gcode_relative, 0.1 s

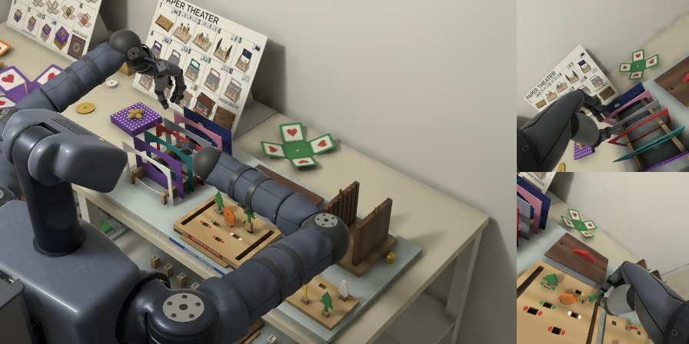R 575 14 920, 6 -1 -100, 97 -23 6, 0, tips 15 39 124, 17 52 125, 6 45 63, -10 42 56, -22 42 51. L 701 341 1011, 0 0 -100, -99 12 0, 16, tips 15 -31 124, 23 -63 125, 6 -62 125, -10 -40 66, -21 -39 59. Base. Camera -488 -757 2066, 64 45 -62, 57 -82 -1

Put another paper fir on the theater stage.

T1 G91 G1 X1.5 Y-0.1 Z-0.4 A0.0 B0.0 C-0.5 S0.0
T2 G91 G1 X0.0 Y0.0 Z0.0 A0.0 B0.0 C0.0 S15.9
